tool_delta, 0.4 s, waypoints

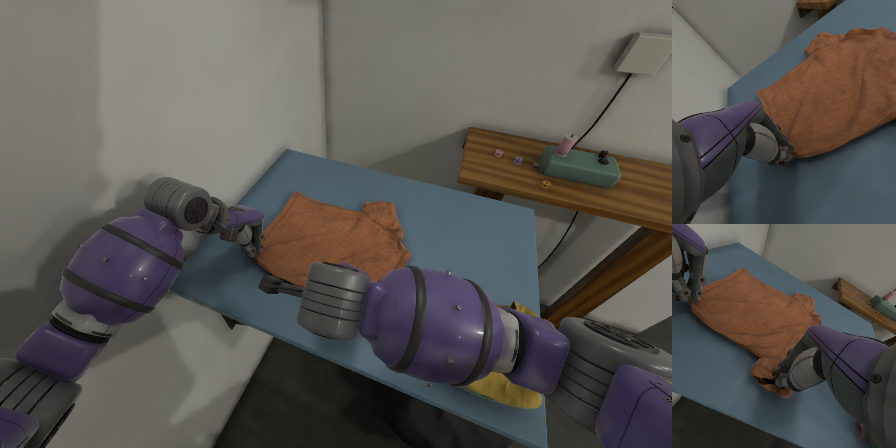R -4 496 246, -15 99 -6, 41 11 91, 0, tips 14 40 125, 22 51 126, 2 49 124, -12 47 122. L -177 511 385, 0 99 -12, -40 -11 -91, 0, tips 15 -42 126, 22 -53 126, 5 -52 126, -13 -47 121. Base. Head 8 48. Camera 545, 0 74 67, 100 0 0

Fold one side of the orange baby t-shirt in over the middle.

R505519477502500499500t507545473i495472484m503489494r500500500 L500497495498500500501t507452471i495530484m500515492r500500500 B500500500
